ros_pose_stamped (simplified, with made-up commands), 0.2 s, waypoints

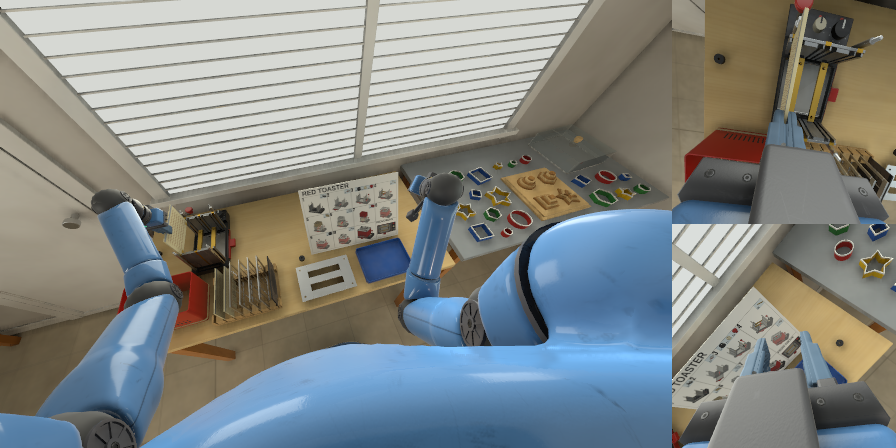R 510 -421 371, 62 -29 -73, -59 -78 -19, 40. L 678 442 242, 25 -1 -97, -1 -100 0, 3. Base. Camera 99 -20 914, 54 -15 -83, -27 -96 0
right_pose: {position: {x: 0.5099, y: -0.4213, z: 0.3706}, orientation: {x: 0.870, y: -0.327, z: 0.367, w: 0.031}}
right_gripper: {position: 0.0403}
left_pose: {position: {x: 0.6778, y: 0.4418, z: 0.2424}, orientation: {x: 0.992, y: -0.002, z: 0.128, w: 0.002}}
left_gripper: {position: 0.0031}
base: {forward: 0.0000, left: 0.0000, turn_left: 0.000}

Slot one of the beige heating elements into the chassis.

right_pose: {position: {x: 0.5101, y: -0.4213, z: 0.3705}, orientation: {x: 0.870, y: -0.327, z: 0.367, w: 0.031}}
left_pose: {position: {x: 0.6780, y: 0.4418, z: 0.2120}, orientation: {x: 0.992, y: -0.002, z: 0.129, w: 0.002}}
left_gripper: {position: 0.0000}
